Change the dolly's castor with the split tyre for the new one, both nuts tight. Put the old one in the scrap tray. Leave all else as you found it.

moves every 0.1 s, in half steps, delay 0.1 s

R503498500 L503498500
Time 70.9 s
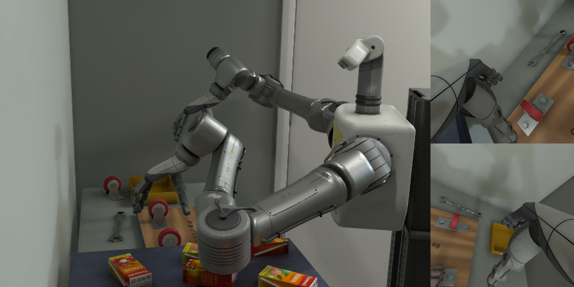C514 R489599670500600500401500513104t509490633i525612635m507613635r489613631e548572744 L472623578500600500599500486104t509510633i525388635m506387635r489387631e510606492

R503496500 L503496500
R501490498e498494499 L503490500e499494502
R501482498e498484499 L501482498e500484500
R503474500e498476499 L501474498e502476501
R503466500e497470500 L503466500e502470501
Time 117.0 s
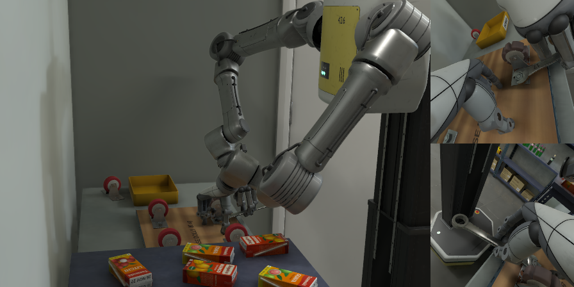C514 R528652652509599505550500413012t516535634i526562635m507563635r489546560e513536726 L504653625499600501569501428046t512492633i516408635m507453581r489457571e544587522

R511494506500504500500t499529489 Li501490499
R511488509t499529489
R509482508t499529488
R505476504t499529488
R498470499t499529488 Li501490499
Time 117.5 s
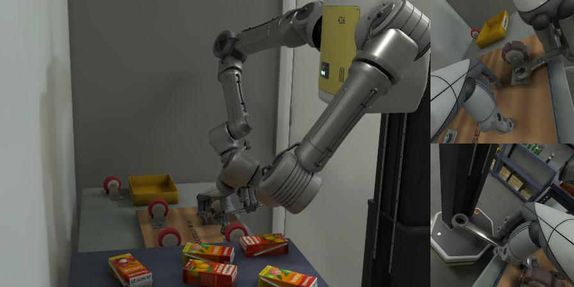C514 R530649654509599505548500412012t516535634i526563635m506563635r489546560e516534729 L504653625499600500569501428046t512492633i516407635m507453581r489457571e543587523

R497456497500502500500t499529488
R500442500500506500500t499529488
R502426507500514500500t498529489 L501522498500500500500
R504416514500524500500t498529489
R508436522500538500500t498529489
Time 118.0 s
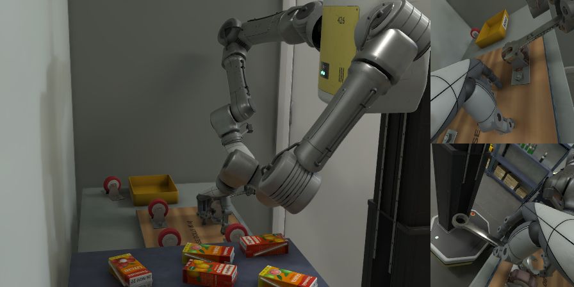C514 R530631655509599504539500408012t516535634i526563635m506563635r489546560e523521737 L504653625500600500569500428046t512492633i516407634m507453581r489457571e543587523

R508470528500550500500t498529488
R510522529498552499500t498529488 Li501490500
R508566528498544499500t498529488
R506584518499530502500t498529489
R505584509499520502500t498529489
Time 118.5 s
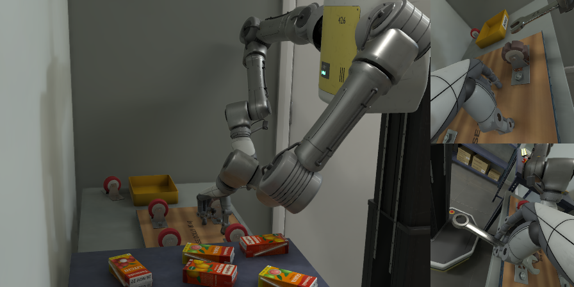C514 R532638661511599500500500400012t516535634i526563635m506563635r489546560e541527745 L504653625500600500569500428046t512492633i516407634m507453581r489457571e543587523

R503562505t498529489 L503522497
R502536501t498529488
R498514499t498529488
R500504500t498529488
Rt498529489 Lt501495501i501489500
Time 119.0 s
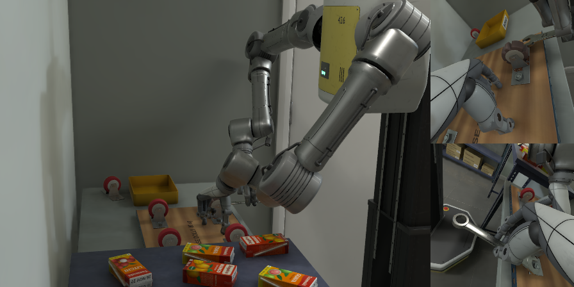C514 R532647662510599499496499400012t516535634i526563635m506563635r489546560e543535745 L504653625500600500569500427046t512492633i516407634m507453581r489457571e543587522

Rt498529489m500487493
Rt498529489
R500504500502500501500t497529488
R503510500t498529489m499488494
R503514500502500501500t498529489
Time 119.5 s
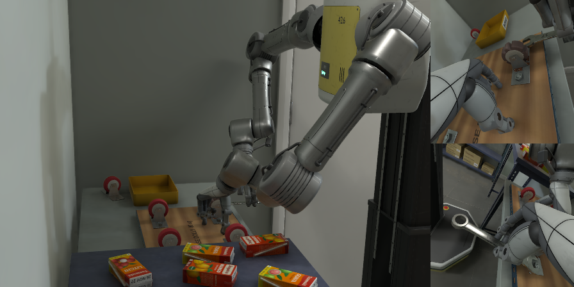C514 R532648662510600500496500400012t516535634i526562635m507563634r489546560e544535745 L504653625500600500569500427045t512491633i516407635m507453581r489457571e543587522

R498516499503500503500t497529489 Lt500496500
R494514498t497529489
R488512498t497529489 Lt500497500
R484506497t498529489
R483500496t498529489
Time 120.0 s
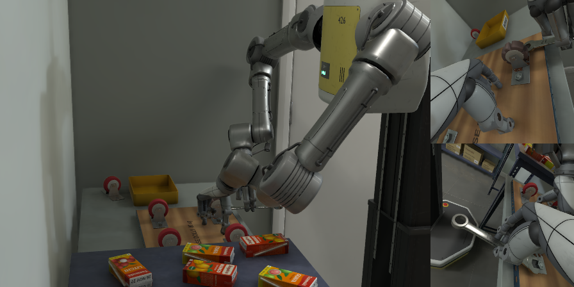C514 R531652662509600501496502400012t516535634i526562635m507563635r489546560e544539744 L504653625499600500569501427046t512491633i516407635m507453581r489457571e543587522

R483498496t498529489 Li501489499
R485500496500498500500t498529489
R489500501498494499500t498529489
R494498508497490500500t498529489 Lt500496501
R497498513494484501500t497529489
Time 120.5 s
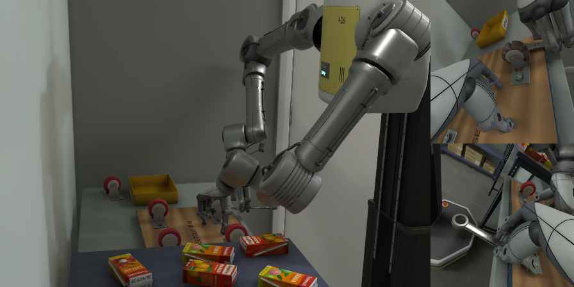C514 R527652661509600500499501400012t516535634i526562635m507563635r489546560e538538742 L504653625499600500569501427046t512492633i516407635m507453581r489457571e543587522

R497500516493480499500t497528489
R498500519496480499500t497527489i496484493
R497500526498478499500t497525490i496481493m498485493 Li501497500
R496500530501474498500t496523491i496479492m498484492 Li501499500
R492500532504472501500t496522491m499483492 Li500501500
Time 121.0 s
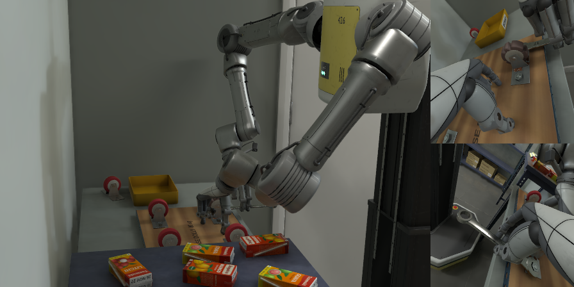C514 R527652665510599497520495402012t517539634i525567636m506566635r489546560e513525729 L504653625500600499569499427049t512491633i517399634m507453581r489457571e543587523

R489500532507470501500t496522491e426466436 Li500502500
R487500531507468501500t496522491e449476452 Li500503500
R486500527506468502500t496523491e475494474 Li500505500
R488500524504472501500t496524490i497481492m498484492e490500490 Li500506500
R490500518503478500500t496526490i498483493m498486493e494504492 Li500506501
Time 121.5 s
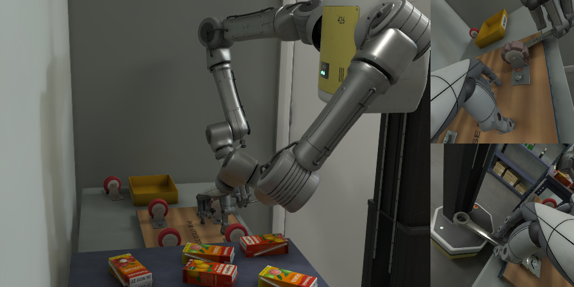C514 R524652672508600504545500411012t516535634i525563635m508564635r489546560e503521721 L504653625500600499568499427050t511493633i516401634m507453581r489457571e542587523

R495500509503486500500t496527489e495504493 Lt501495500i500507501
R500498503t497528489i498486494 Li500508501
R503498500500498500500t497528489
Rt496528489 Li501509501
Rt496528489 Li501510501
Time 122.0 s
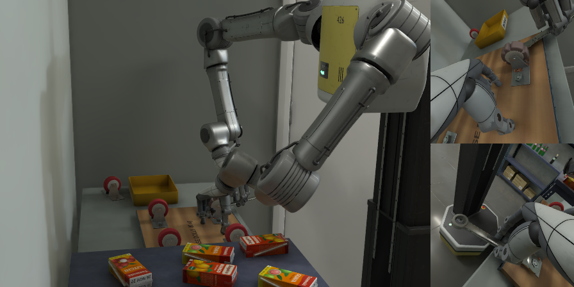C514 R523652674508600505551500414012t516535634i526563635m507563635r489546560e503521720 L504653626500600500568500427050t511494633i516402634m507453581r489457571e543587523

R501498498t496528489 Lt501494501i501511501
R504498498500502500500t496528489 L505514494t501493501i501512501
R506498499502504501500t496528489 L504506493i501513501
R512498505t496528489 L503490490i501514501
R515496510500502500500t496528489 L497474485t501494500
R517496511500502500500t496528489 L486462470t500501500i500500499e477474471
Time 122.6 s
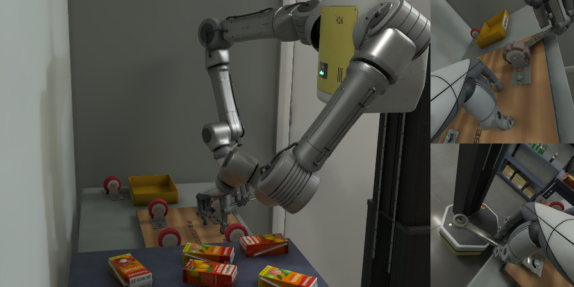C514 R525652675507600505550501413012t516535634i526563635m507563634r489546560e505521722 L503651624500600500569500427037t512487634i517415635m507453581r489457571e543586521

R517496511t496528489 L474458453t499504499i499493499
R514488511t496528489 L461458434i499492499
R511478506t496528489 L451456421
R507468501t496528489e508474512 L446454414i500497500
R503456497t496528489e511466515 L448452415
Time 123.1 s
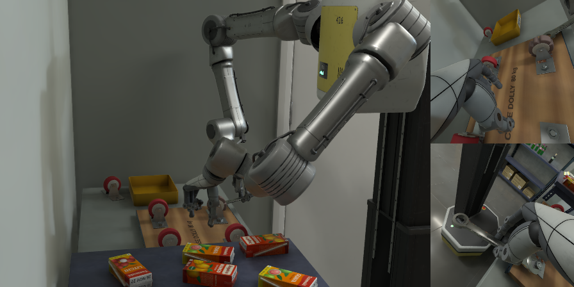C514 R527649677507600505549501413012t516535634i526563635m507563634r489546560e507518725 L493641608500600500569500428045t512491633i516408634m507453581r489457571e538577508

R497438485500504500500t496528489e514454517 L454458423
R491426470500508500500t496528489e514448514 L460464436
R483428445500512500500t496528489e505458504 L474476456
R473438420498518499500t496528489e494476495 L488486474
R467464402498522499500t496528489e480506483 L496496489
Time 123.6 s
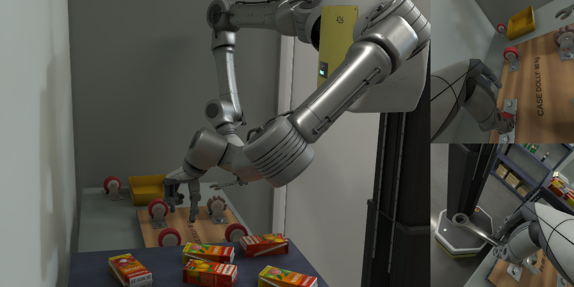C514 R524632669507600505543501410012t516535634i526563635m507563634r489546560e511507729 L483632592500600500569500428046t512492633i516406634m507453581r489457571e534563494

R460486392497526500500t496528489i498486495e466528472
R460508389497526500500t496528489e461550460 L501500498
R461520387499526502500t496528489
R464532387497526503500t496528489 L504500498
R464540390497526503500t496528489
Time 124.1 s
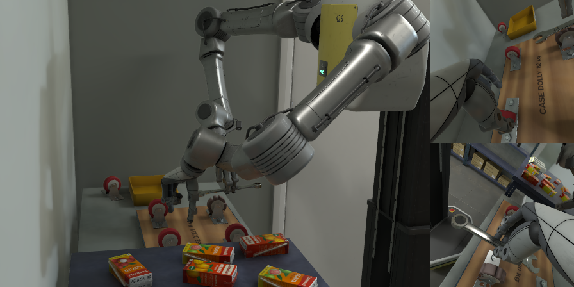C514 R513632639509600503521501402012t516535634i527562635m507563635r489546560e502514720 L482631591500600500569500427046t512492633i516406634m507453581r489457571e534562493

R463546394497526503500t496528489
R465552398497526503500t496528489
R468554406497524503500t496528489
R472552417497520503500t496528489
R482546441497514503500t496528489
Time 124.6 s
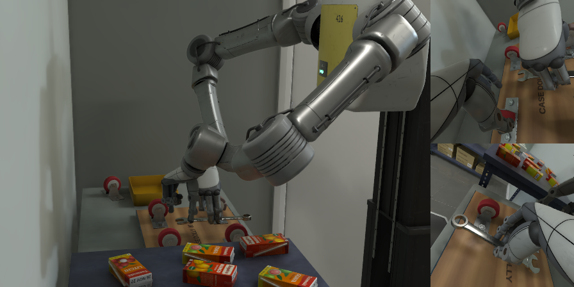C514 R502646610508600499497499400012t516535634i527562635m507563634r489546560e496541702 L482631591500600500569500428046t512492633i516406634m507453581r489457571e534562493

R489538463499510502500t496528489
R497528482t496528489
R501518496t496528489
R503510500t496528489
R503506500500500503500t496528489
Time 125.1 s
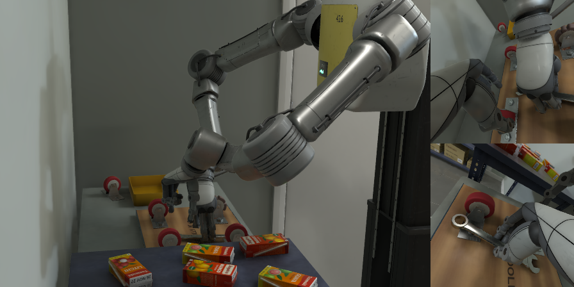C514 R501653605508600498493499400012t516535634i527562635m507563634r489546560e497549699 L482631591500600500569500428046t512492633i516406634m507453581r489457571e534562493

Rt496528489
Rt496528489
Rt496528489i496486494
Rt496528489
Rt496521492i497490496m499490495
Rt499507498i500496499m500497499
R502504501t500499500i501500500m500501500
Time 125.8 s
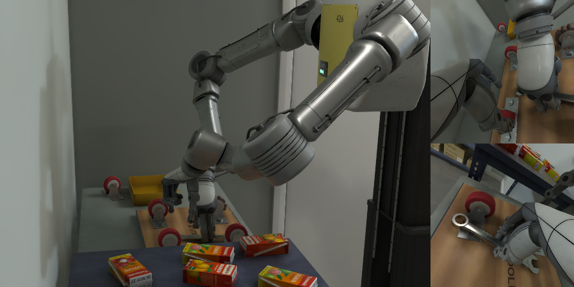C514 R501653605507600498493499400012t516534634i526562635m507563634r489546560e497549699 L482631591500600500569500428046t512492633i516406634m507453581r489457571e534562493

Ri501501500
Rt500499500i500501500m500501500
Rt500499500i500501500m500501500
Rt499497500i500503500m500503500
Rt499493500i500508500m500508500r500499503
Rt498490500i499510499m500510500r500498506
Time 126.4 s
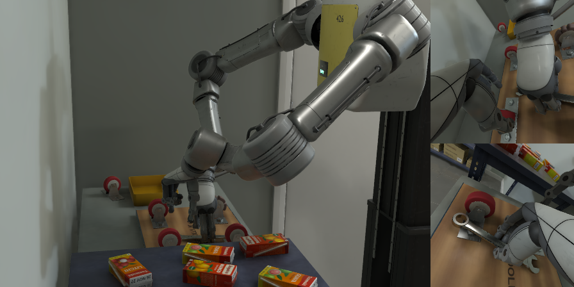C514 R501653605507600498493499400018t516533634i527568635m507567634r489546561e498549699 L482631591500600500569500428046t512492633i516406634m507453581r489457571e534562493

Rt498489501i499507500m499510501r500497507
Rt498490501i499503500m499508501r500498507
Rr500499505
Rt500498501i500501501m500503501r500500504
Rt500506500i500499500m500498500r500501501
